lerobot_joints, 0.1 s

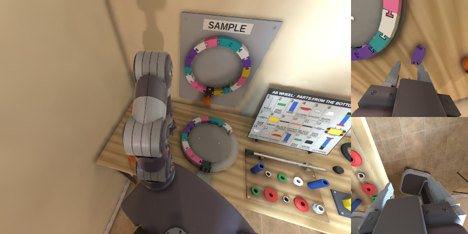R joints 55 12 23 134 1 11 8, 197 -383 836, 0 0 -100, -90 -43 0, 94. L joints 35 5 46 121 4 8 -148, 254 323 798, 1 0 -100, -94 33 -1, 47. Torso joints 629. Base. Head 40 54. Camera -4 47 1496, 45 38 -81, 64 -77 0
{"right_j1.pos": 55.0, "right_j2.pos": 11.6, "right_j3.pos": 23.3, "right_j4.pos": 134.1, "right_j5.pos": 1.4, "right_j6.pos": 11.0, "right_j7.pos": 8.4, "right_grip.pos": 100, "left_j1.pos": 35.3, "left_j2.pos": 5.0, "left_j3.pos": 45.8, "left_j4.pos": 120.6, "left_j5.pos": 3.9, "left_j6.pos": 8.1, "left_j7.pos": -148.4, "left_grip.pos": 50, "t1.pos": 629.2, "forward.pos": 0.0, "left.pos": 0.0, "turn_left.pos": 0.0, "pan.pos": 40.0, "tilt.pos": 54.0}

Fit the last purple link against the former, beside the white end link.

{"right_j1.pos": 55.0, "right_j2.pos": 11.6, "right_j3.pos": 23.4, "right_j4.pos": 134.1, "right_j5.pos": 1.2, "right_j6.pos": 10.9, "right_j7.pos": 8.5, "right_grip.pos": 100, "left_j1.pos": 40.2, "left_j2.pos": 5.9, "left_j3.pos": 46.6, "left_j4.pos": 121.0, "left_j5.pos": 0.7, "left_j6.pos": 5.9, "left_j7.pos": -151.0, "left_grip.pos": 50, "t1.pos": 629.2, "forward.pos": 0.0, "left.pos": 0.0, "turn_left.pos": 0.0, "pan.pos": 39.8, "tilt.pos": 54.0}
